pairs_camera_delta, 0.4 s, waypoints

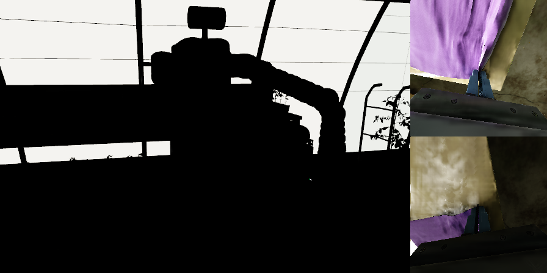R 365 199 1215, -8 97 21, 99 4 16, 5. L 401 251 993, -8 97 21, 98 4 17, 5. Base. Camera 1282, 1 -97 -23

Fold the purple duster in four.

R: position x=-5 y=+3 z=+0 rotation rx=+0.2 ry=-0.4 rz=+1.8 grip=-5 | L: position x=-5 y=+3 z=+0 rotation rx=+0.1 ry=-0.4 rz=+1.6 grip=-5 | base forward=+0 left=+0 turn_left=+0.0
